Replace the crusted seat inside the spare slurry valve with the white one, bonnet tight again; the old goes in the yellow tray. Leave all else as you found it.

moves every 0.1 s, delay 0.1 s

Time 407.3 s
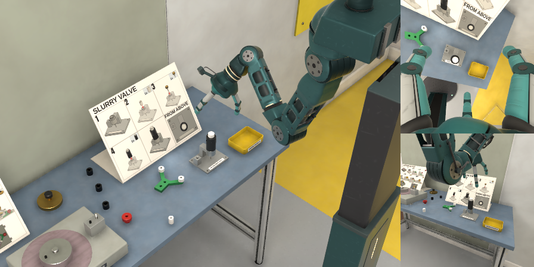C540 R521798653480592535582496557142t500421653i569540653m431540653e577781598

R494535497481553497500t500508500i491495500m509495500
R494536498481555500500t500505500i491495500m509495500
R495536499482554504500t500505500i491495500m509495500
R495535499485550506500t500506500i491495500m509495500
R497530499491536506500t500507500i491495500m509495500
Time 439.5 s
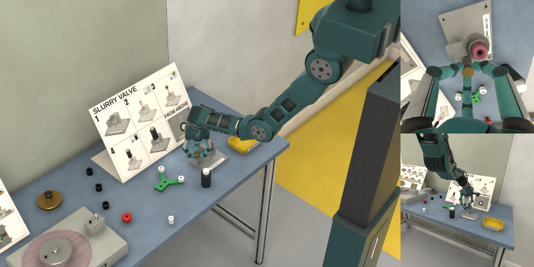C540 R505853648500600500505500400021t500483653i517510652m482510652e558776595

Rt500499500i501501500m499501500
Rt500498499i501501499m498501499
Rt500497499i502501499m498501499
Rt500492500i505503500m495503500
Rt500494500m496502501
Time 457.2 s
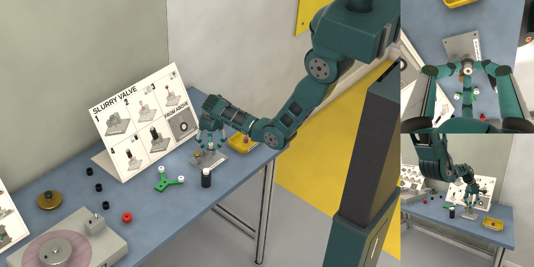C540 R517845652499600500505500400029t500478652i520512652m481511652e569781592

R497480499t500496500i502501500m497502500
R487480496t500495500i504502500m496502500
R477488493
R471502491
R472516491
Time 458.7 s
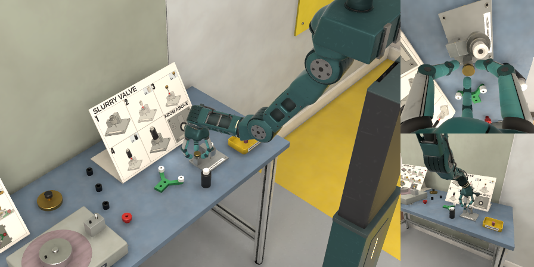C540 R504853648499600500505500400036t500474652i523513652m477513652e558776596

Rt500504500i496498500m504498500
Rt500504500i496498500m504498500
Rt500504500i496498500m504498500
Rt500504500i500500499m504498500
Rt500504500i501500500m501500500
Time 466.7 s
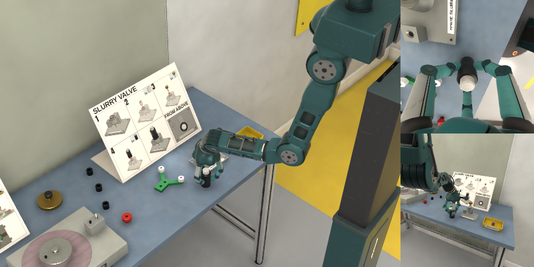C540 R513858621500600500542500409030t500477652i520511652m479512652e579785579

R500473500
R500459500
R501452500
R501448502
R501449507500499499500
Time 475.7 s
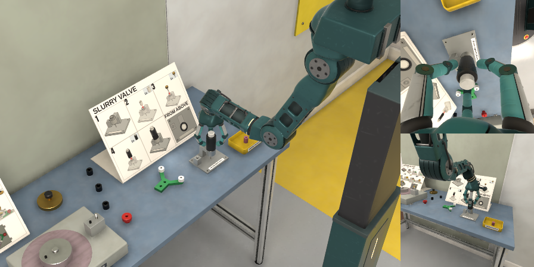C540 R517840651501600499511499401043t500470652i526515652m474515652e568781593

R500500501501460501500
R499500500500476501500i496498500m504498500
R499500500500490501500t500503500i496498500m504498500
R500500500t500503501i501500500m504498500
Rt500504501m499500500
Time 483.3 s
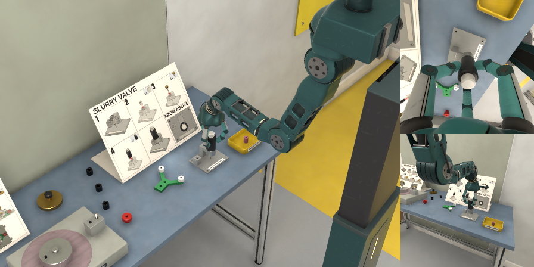C540 R517840652500600500553500415030t500477652i521512652m480512652e574783591

R500500500500552500500
R500500500500559500500m537479472
R500500500500560500500
R501500500500560499500
R501500500500560499500
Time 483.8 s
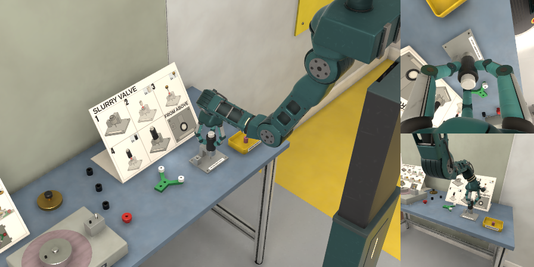C540 R517840652499600500469499405030t500478651i521512651m480511652e564779595

R500500500500560499500
R500500499500560500500
R500500499500560500500
R500500499499560500500
R500500499499560500500
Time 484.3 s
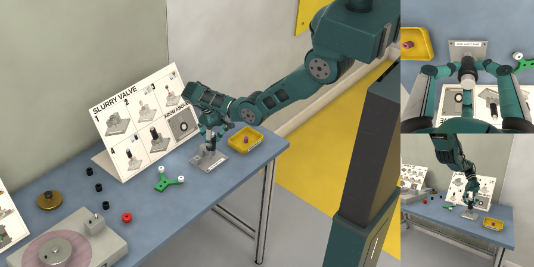C540 R518841652500600501402500481030t500478651i521512651m480511652e550766607

R500499499499559500500
R500499499500559500500
R499500499500560500500
R499500499500560500500
R499500499500560501500
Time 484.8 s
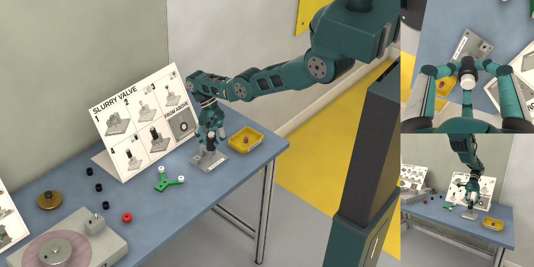C540 R518841651501600501435500576030t500478651i521512651m480512652e547755621

R499500499500560501500
R499500499500560501500
R498500500500560501500
R498500500500560501500
R498500500500559501500
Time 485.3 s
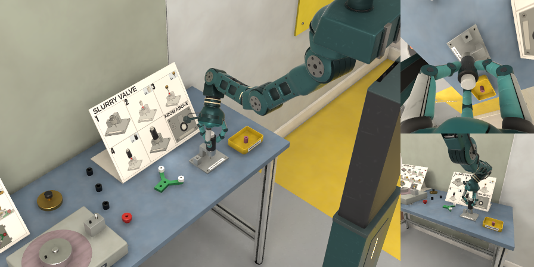C540 R517841651501600501534499594030t500478651i521512651m480512652e561768616

R499500500500559501500
R499500500500560500500
R499500500501560500500
R499500500501560500500
R499500501501559500500t500524486i468482479m533482477
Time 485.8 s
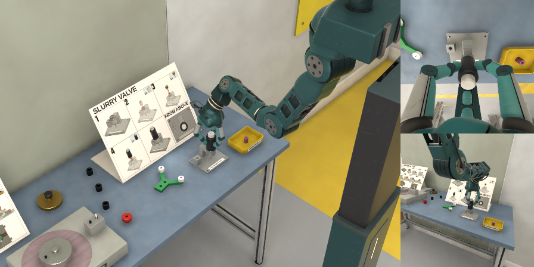C540 R517841651501600499599499516030t500478651i521512651m480512652e573779601

R499500501501551501500t500511496i485492494m515492493
R499499501501540501500t500499500i500500501m500500501
R499499501501524500500t500499500i501500500m499500500
Rt500499499i501500499m499501499
R500501500500493499500t500498500i501500499m499501499
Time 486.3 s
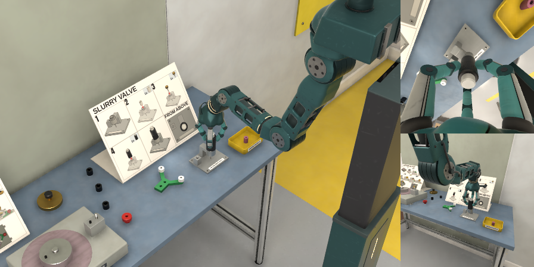C540 R517840651499600500581501441034t500476652i523514653m478513653e576783592

R501502499500479499500t500497500i502501499m498501499
R502502499500465499500t500497500
R502502500500455499500
R501502500500449500500t500498500m498501500
R500502501500447501500t500498501i500500501
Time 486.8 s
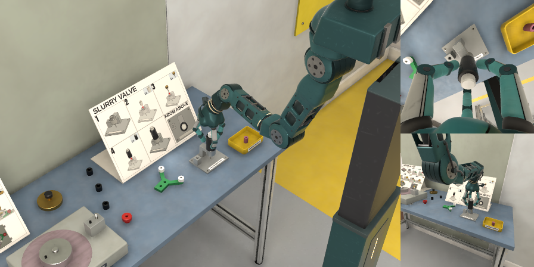C540 R517841651501600500598499480040t500473651i526515652m476514652e575781596

R500502501499446500500t500498501
R500501500499448500500t500500501m501500501
R500500500499455500500t500504500i496498500m503498500
R500501500500465500500t500505500i496497500m504498500
R500500500500478500500t500505500i496497500m504497500
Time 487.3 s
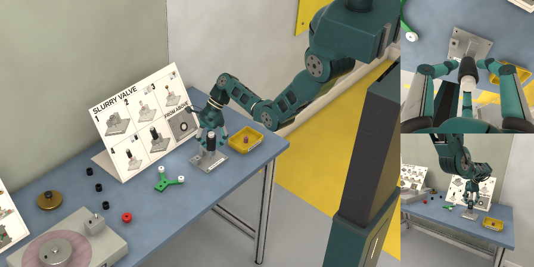C540 R517842651500600500577500564040t500472652i525515653m475514653e568775609

Rt500504500i496497500m504498500
R500500500t500501500i499499500m501500500
Rt500509496i486492494m513493494
R500500500500501500500t500521489i472484483m527485484
R499500500500509500500t500530482i462478471m537479472
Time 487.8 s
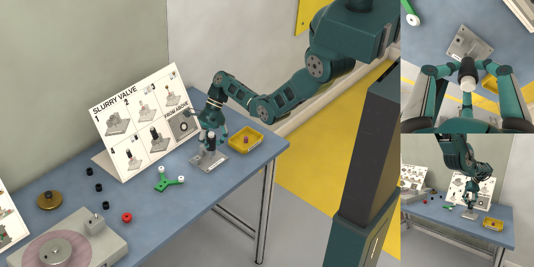C540 R517842651500600500563500578032t500477652i522513653m479512652e566772612

R499500500500521500500
R499499500500535500500t500528484
R499499500500546500500
R499499500500551500500
R500499500501553500500
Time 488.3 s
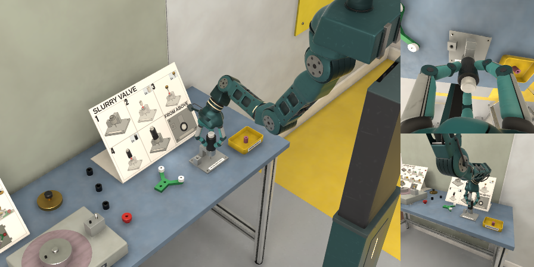C540 R517842651501600499594500534030t500479651i521512652m479512652e570777605

R500499500501553500500
R500499500501552500500
R500499500500545501500
R500499500501537501500
R499499500501523500500
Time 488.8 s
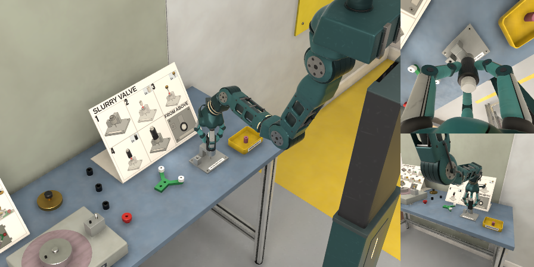C540 R517842652500600499588500452030t500479651i521512652m479512652e575782594

R500499500500511500500
hold
hold
Rt500516492i475486486m524487487
Rt500503499i495497499m505497499
Rt500499500i501500500m500500501
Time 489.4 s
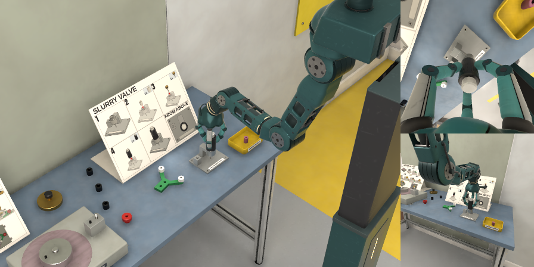C540 R517842652499600500581501442030t500480651i522512652m478513652e575783592

Rt500499500i501501500m499500500
Rt500498499i501501499
Rt500498499i501501499m499501499
Rt500492500i504502499m495503499
Rt500492502i504503500m495503500
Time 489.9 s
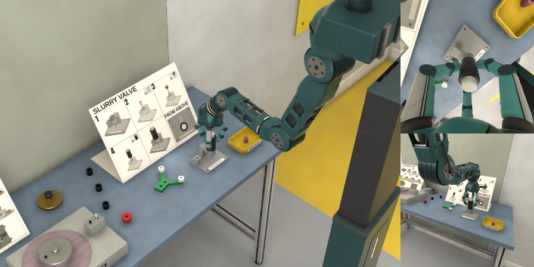C540 R517842652499600500580500440037t500476650i525514652m476514652e575783592

Ri503502500m497502500
Rt500497501
R500496500t500494500i504502500m496502500
R500486500t500489500i508505500m491505500
R500473500t500489500i508505500m491505500
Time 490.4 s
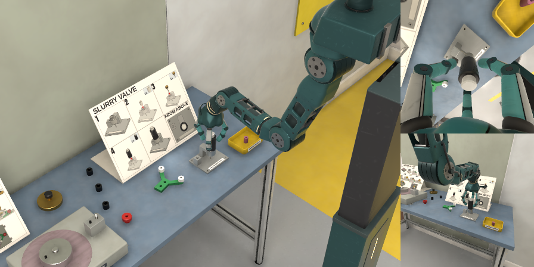C540 R517841652500600500580500440052t500466652i530517652m470517652e575783592

R501462500
R502456498500500499500
R506456494
R509462490
R510473489
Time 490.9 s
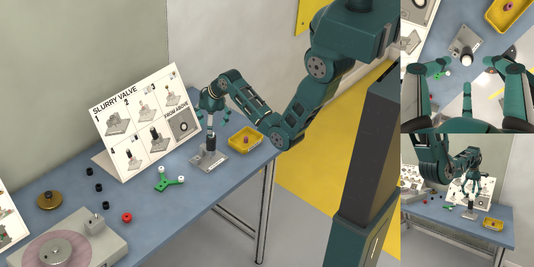C540 R518821650500600500580501440070t500456652i537521652m463522652e575782593

R508484492
R505492495
hold
hold
hold
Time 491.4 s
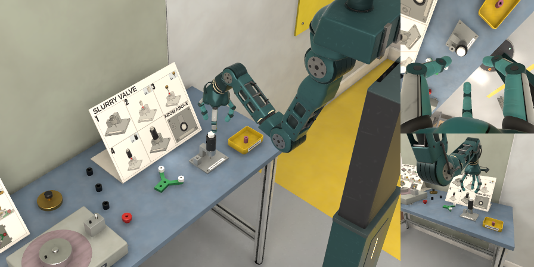C540 R521815647500600500580500440070t500456652i537521652m463522652e576783591

hold
hold
hold
hold
hold
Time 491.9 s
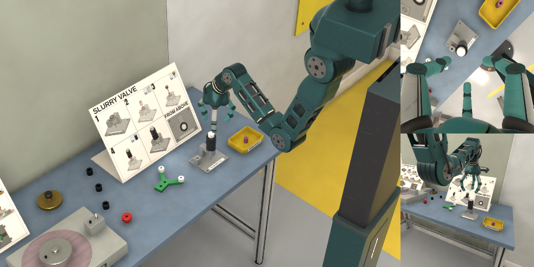C540 R521815647500600500580500440070t500456652i537521652m463522652e576783591

hold
hold
hold
hold
hold
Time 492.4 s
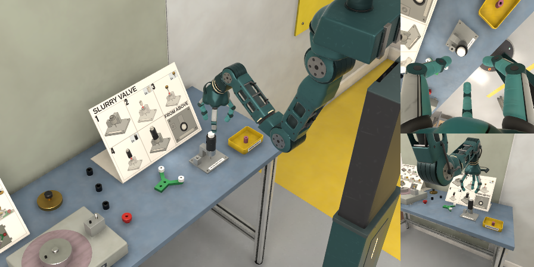C540 R521815647500600500580500440070t500456652i537521652m463522652e576783591

done
